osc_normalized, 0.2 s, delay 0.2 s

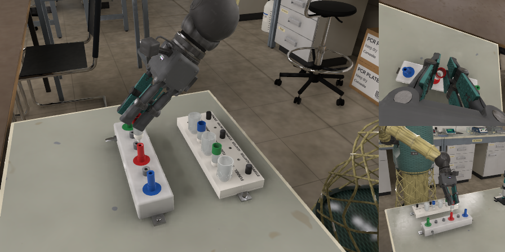R 888 176 162, 65 15 -75, 23 -97 1, 18. Camera 843 707 497, -9 -82 -57, -99 11 1

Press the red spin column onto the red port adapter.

[-0.004, -0.004, -0.028, 0.000, 0.000, 0.000, 1.00]
